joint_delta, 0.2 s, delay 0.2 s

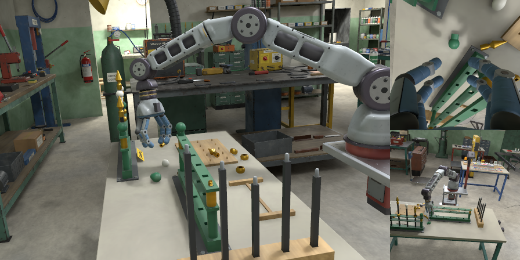R joints 24 57 58 7 72 123, 939 -259 151, -7 16 -98, -87 -50 -2, 44, tips 19 -30 147, 18 30 147, -18 30 147, -18 -30 147. Torso joints 406. Base. Camera 1014 917 505, -18 -95 -26, -98 20 -5

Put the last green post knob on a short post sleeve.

R508594432529501589501t500500500i500499500m500500500r500500500 B500500500
